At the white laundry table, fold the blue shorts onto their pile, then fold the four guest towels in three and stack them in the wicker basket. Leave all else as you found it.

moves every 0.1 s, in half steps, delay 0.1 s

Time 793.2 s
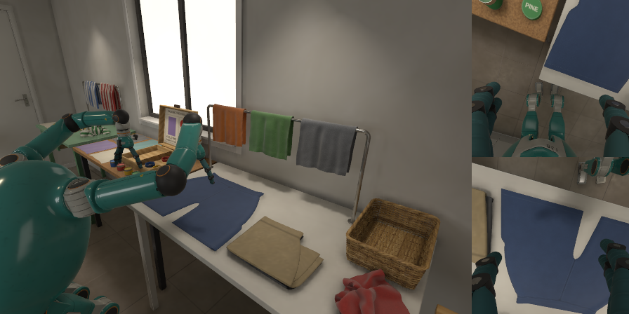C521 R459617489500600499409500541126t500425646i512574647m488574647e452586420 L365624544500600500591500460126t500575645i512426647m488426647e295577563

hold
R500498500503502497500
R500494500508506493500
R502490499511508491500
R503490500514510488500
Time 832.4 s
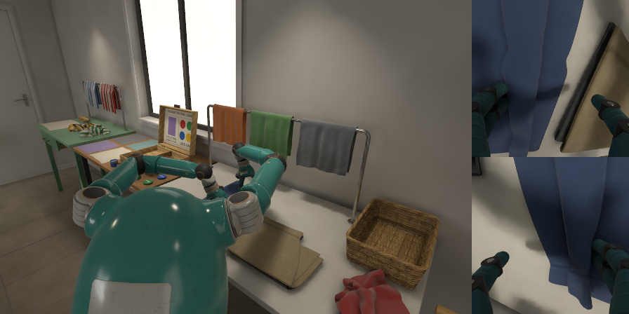C521 R521664542529594482420534549111t500435646i512563647m488563647e540602487 L491662479541591488587458474110t500564646i512437647m488437646e395608502

R506488495 L509492495
R506488495 L507492496
L504494499
R503498500
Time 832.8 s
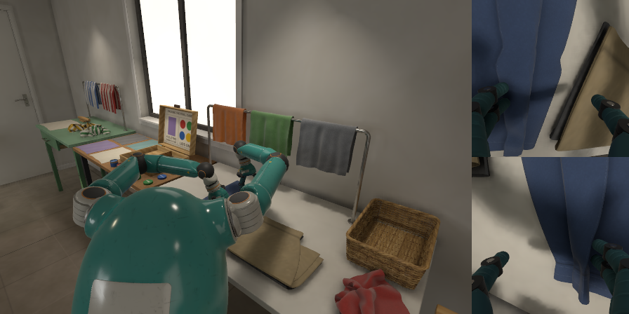C521 R523661541529594482420534549111t500435646i512563647m488563647e542601486 L493660478541591488587458474110t500564646i512437647m488437646e397607502

hold
hold
hold
R501498492 L493498504
R503494485 L485498505
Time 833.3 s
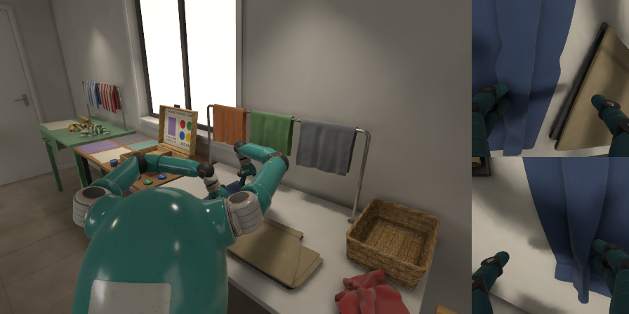C521 R523661541529594482420534549111t500435646i512563647m488563647e542601486 L493660478541591488587458474110t500564646i512437647m488437646e397606502

R504492480 L484498506
R503492479 L484498506
R505496478 L484498506
R506498476 L481500506
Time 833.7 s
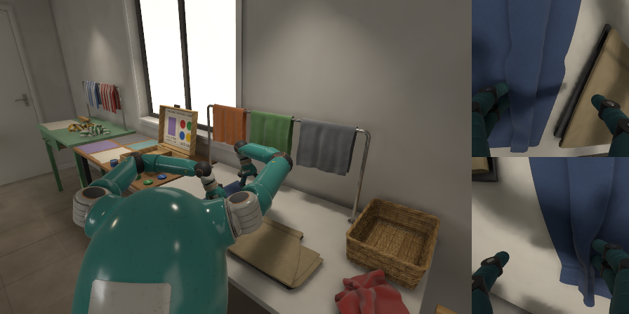C521 R524660537529594482420534549111t500435646i512563647m488563647e546599484 L489660479541591488587458474110t500564646i512437647m488437646e393606502

R508498472 L481504506
R509500471 L481506506
R511502470 L484506506
R511502470 L487506503
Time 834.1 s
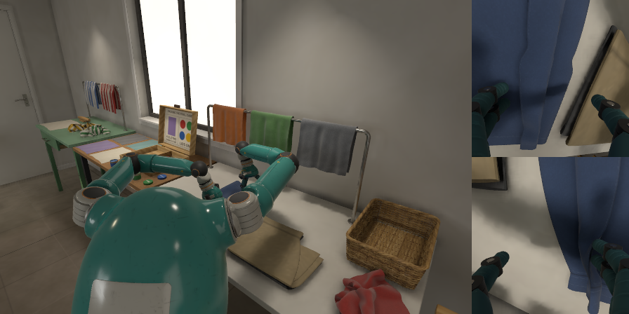C521 R525659531529594482420534549111t500435646i512563647m488563647e551599480 L485660480541591488587458474110t500564646i512437647m488437646e389607502

R512500471 L491506502
R513502473 L496504501
R513506475 L498504501
R513508475 L498504501
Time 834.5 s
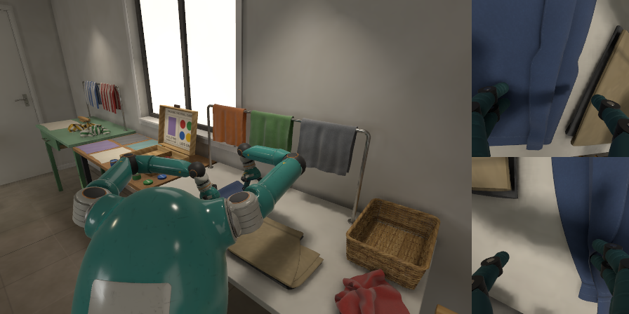C521 R528660525529594482420534549111t500435646i512563647m488563647e557598476 L483661481541591488587458474110t500564646i512437647m488437646e387608502

R514508477 L500504500
R513506481 L500504500
R508504488500498500500
hold
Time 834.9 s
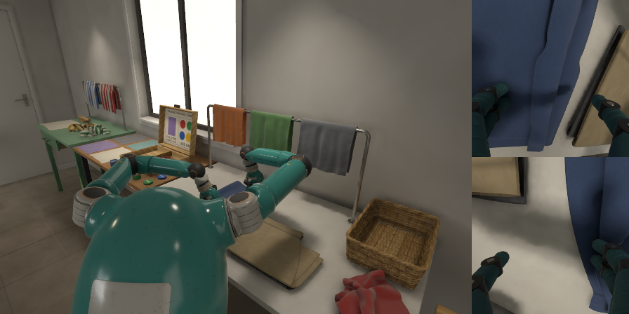C521 R531661520529594482420534549111t500435646i512563647m488563647e561598472 L483662481541591488587458474110t500564646i512437647m488437646e387608502

hold
hold
hold
R492498512 L506498510
R484496524 L512496524
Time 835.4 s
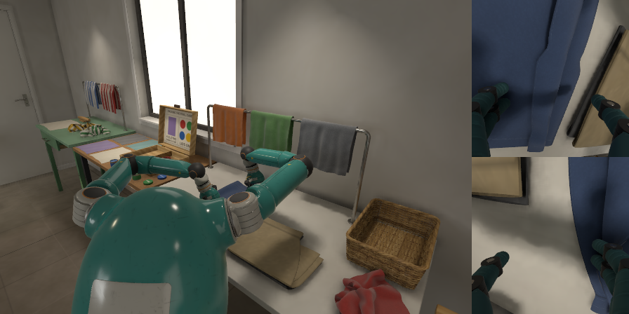C521 R531662519529594482420534549111t500435646i512563647m488563647e561598472 L483662481541591488587458474110t500564646i512437647m488437646e387608502

R482496531 L515496529
R485498531500502500500 L515496529
R485498531 L516496528
R486496533 L518498527500502500500
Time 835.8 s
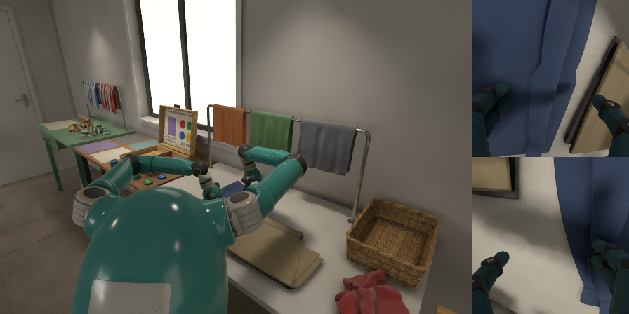C521 R528661525529594482420534549111t500435646i512563647m488563647e556599476 L486661487541591488587458474110t500564646i512437647m488437646e389608502

R486496536502500499500 L521498527500504500500
R489498536503502497500 L521500527500506500500
R490500540506502498500 L522502526500510500500
R491498542509502495500 L524502524500514500500
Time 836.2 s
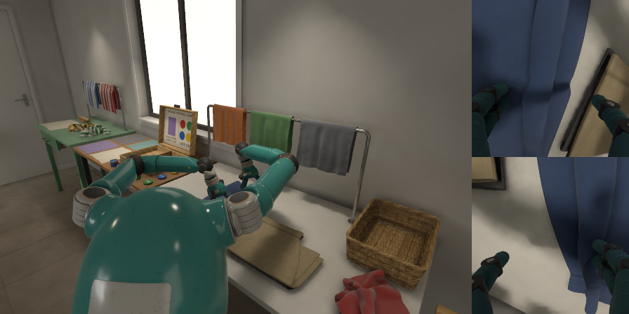C521 R525660533530594482421535550111t500435646i512563647m488563647e550600481 L491661493540591487586458472110t500564646i512437647m488437646e393609502

R492498543509502495500 L525502523500516500500
R497498545509502495500 L525502523502516499500
R504500541509502495500 L524504522502516499500
R509500538507502496500 L524504519500514500500
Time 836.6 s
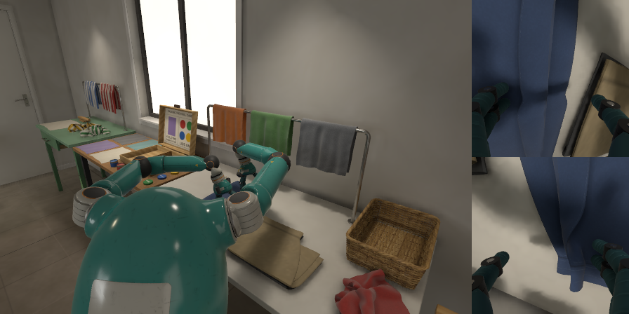C521 R524660543533594487423534553111t500435646i512563647m488563647e542600486 L496661498538591482582458462110t500564646i512437647m488437646e400611502

R517500535505502496500 L523504514501510502500
R523500536 L522504507500506500500
R520500530 L523504502
R516500518 L524502498
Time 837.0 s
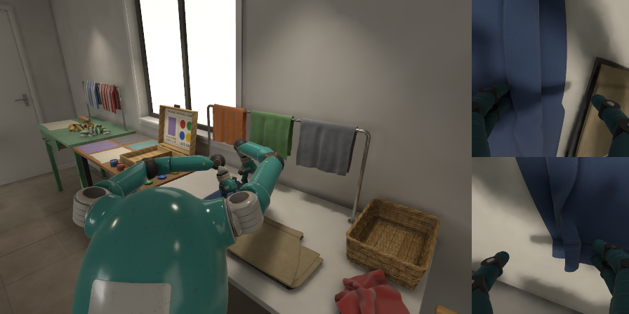C521 R527660551535593490424534556111t500435646i512563647m488563647e537601488 L501662501537591479579458455110t500564646i512437647m488437646e407612500

R517500504 L523502493503500500500
R519502494 L522502489m500499500
R524502485 L522500486
R528502481 L523500483
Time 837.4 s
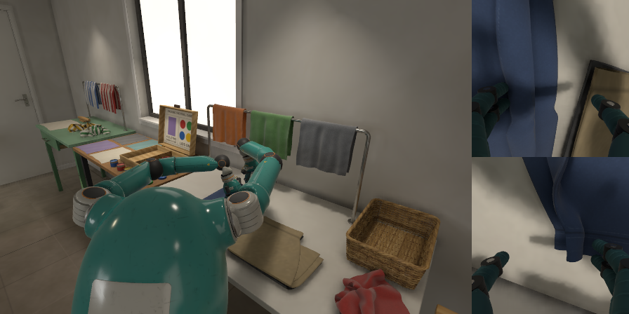C521 R531660553535593490424534556111t500435646i512563647m488563647e537602488 L506663500536591479579458455110t500564646i512437646m488437646e412612499

R527502479 L523500480
R526504481 L521500479
R523504483e525492486 L520500477m500501501
R521502485 L519500479
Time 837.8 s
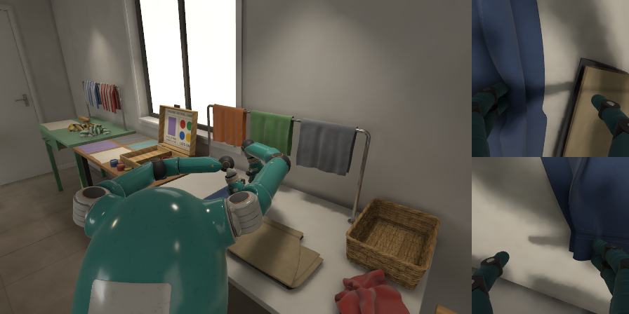C521 R537661548535593490424534556111t500435646i512563647m488563647e544601485 L511663496536591479579458455111t500564646i512437646m488436646e416612498

R518502487 L517498477m500502501
R518504487 L514498477
R518504487 L513500475m500502500
R515504487 L509500474m500502500e506492498
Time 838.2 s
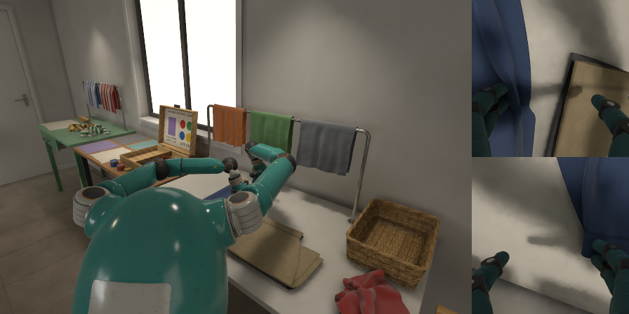C521 R541661545535593490424534556111t500435646i512563647m488563647e549600482 L515662491536591479579458455111t500564646i512437646m488436647e419611496

R514504488 L506500474
R512504490 L505500478m500500499
L503500485
Lm500499500
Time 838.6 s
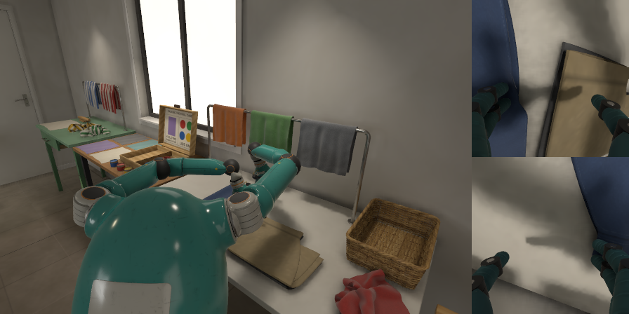C521 R544662543535593490424534556111t500435646i512563647m488563647e552600480 L516662485537591479579458455110t500564646i512437646m488438647e421610496

hold
R500500500 Lm500499500
hold
R502494499501498502500t500503500i500499500 L498494501500498500500t500497500i500502500m500502500
R502482496503494503500t500509501i500494501m500495501 L500482503501494504500t500493501i500505501m500505501
